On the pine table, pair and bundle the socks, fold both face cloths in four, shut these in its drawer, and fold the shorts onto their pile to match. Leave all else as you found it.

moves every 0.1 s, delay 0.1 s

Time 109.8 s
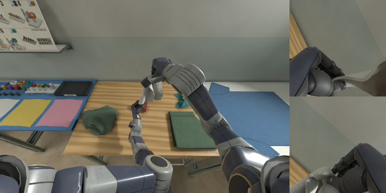C549 R512575351487587548478450584000t522536625i521556627m505545625r487546622l472549610e575602299 L498636360565474571574500432000t515463626i521449626m504449627r487453622l472450609e508600256 E500549

Lt502474490i498514495m501508496
Lt504462482i497520491m501511494
Lt505460480i498521490m501511494
hold
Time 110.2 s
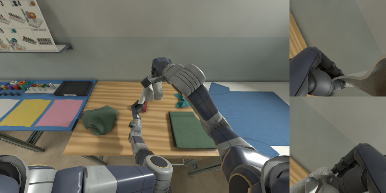C549 R512575351487587548478450584000t522536625i521556627m505545625r487546622l472549610e575602299 L498636360565474571574500432000t515461625i522450626m504450626r487453622l472451609e508600256 E500549

Lm502512494
hold
hold
Lt505461480m503510494
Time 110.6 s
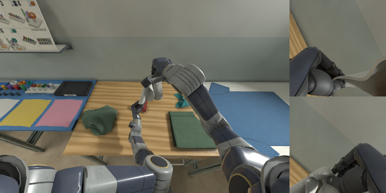C549 R512575351487587548478450584000t522536625i521556627m505545625r487546622l472549610e575602299 L498636360565474571574500432000t515461625i521450626m502452626r487453622l472451609e508600256 E500549

hold
Li497522489
hold
hold
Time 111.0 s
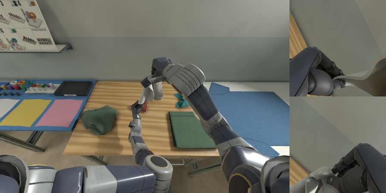C549 R512575351487587548478450584000t522536625i521556627m505545625r487546622l472549610e575602299 L498636360565474571574500432000t515461625i522449626m503451626r487453622l472451609e508600256 E500549

hold
hold
hold
hold
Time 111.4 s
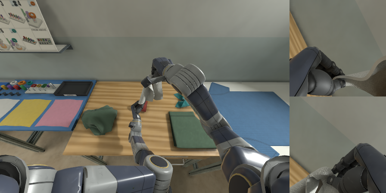C549 R512575351487587548478450584000t522536625i521556627m505545625r487546622l472549610e575602299 L498636360565474571574500432000t515460625i522449626m503451626r487453622l472451609e508600256 E500549

hold
hold
hold
hold
L496499499499501502500
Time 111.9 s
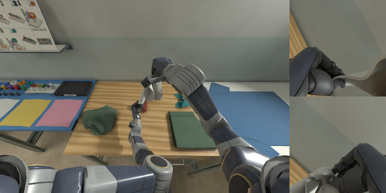C549 R512575351487587548478450584000t522536625i521556627m505545625r487546622l472549610e575602299 L498636360565474571574500432000t515460625i522449626m503451626r487453622l472451609e508600256 E500549

R500500498 L493497499498502504500
R501501498500499500500 L489496499498504507500
R501501498500498500500 L486494498497505510500
R502502498 L485493498495506511500
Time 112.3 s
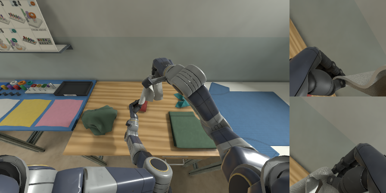C549 R512575351486587548477450584000t522536625i521556627m505545625r487546622l472549610e576603298 L494635360571484568570505429000t515460625i522449626m503451626r487453622l472451609e507602253 E500549

R503503498501499500500 L485493498495506512500
R502503498500498500500 L485493498496506512500
R502503498500498500500 L485492498496506512500
R503503499 L486492498495506512500
